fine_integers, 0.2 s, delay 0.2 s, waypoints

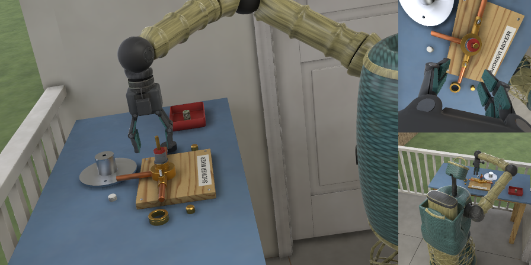R 695 111 152, 0 0 -100, -96 -29 0, 70. Base. Camera 163 1272 702, 30 -87 -39, -95 -27 -15
69478,11137,15159,-25213,18691,46,7049,0,0,0

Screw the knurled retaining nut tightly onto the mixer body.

67397,19152,11037,-25292,18572,-50,7051,-3,2,-12
